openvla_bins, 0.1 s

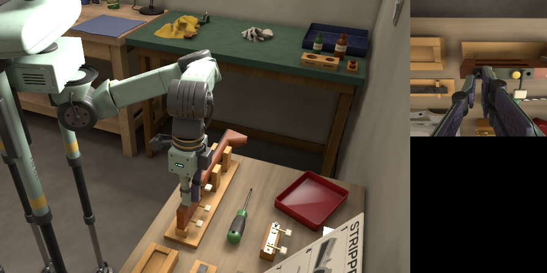R -37 133 803, -3 82 57, 37 -52 77, 8. Base. Camera 689, 3 -82 -57

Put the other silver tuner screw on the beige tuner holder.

127 123 125 128 128 128 0 128 128 128
